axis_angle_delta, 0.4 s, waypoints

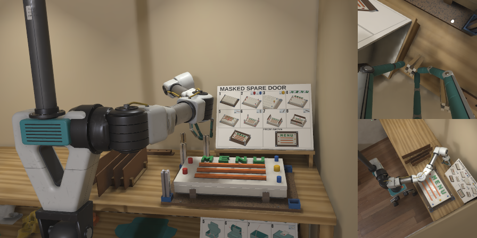R 802 -269 105, 17 -21 -96, 3 98 -21, 24, tips 0 -42 200, 6 3 200, -6 3 200. Base. Camera -775 -545 609, 94 23 -25, 22 -97 -6

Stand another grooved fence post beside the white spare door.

position: 0.0 -0.1 -0.9; rotation: 0.48 -0.84 0.24 0.1; gripper: 2.3; thumb: 0.0 0.2 0.0; index: -0.2 -0.1 0.0; middle: 0.2 -0.1 0.0
base: 0.0 0.0 0.0
